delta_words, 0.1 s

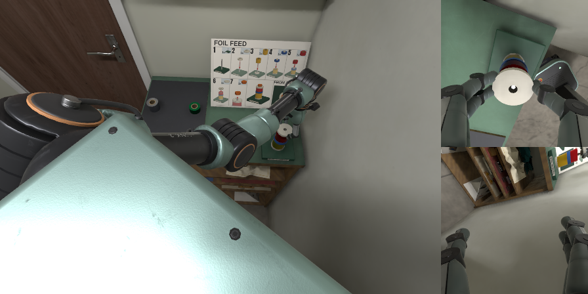R 215 794 -93, 21 52 83, 38 -82 42, 126, tips 0 -75 146, 12 74 147, -12 74 147. L 253 675 445, -1 100 0, 19 0 -98, 46, tips 0 32 145, 12 -31 146, -12 -33 146. Base. Head 39 61. Camera 822, 0 88 48, 100 0 0

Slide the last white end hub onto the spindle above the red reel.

R right 0 tipaway 0t500500500 L down 16 tipaway 0 close 15t500486497i500509498m500511498 B500500500
